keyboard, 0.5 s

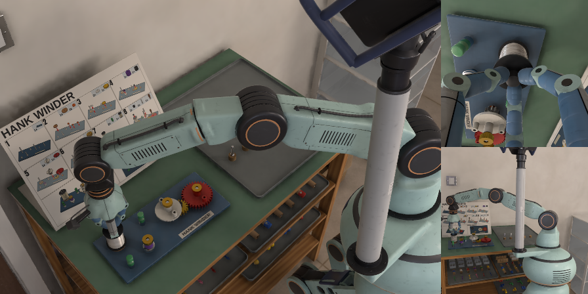R -258 1069 663, 0 100 0, -35 0 94, 10, tips 0 -15 145, 10 7 144, -10 6 144. Base. Camera 1162, 0 76 65, 100 0 0

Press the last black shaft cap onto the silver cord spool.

> d1 r1 z4 thumb 0 -10 4 index 12 9 6 middle -12 7 6
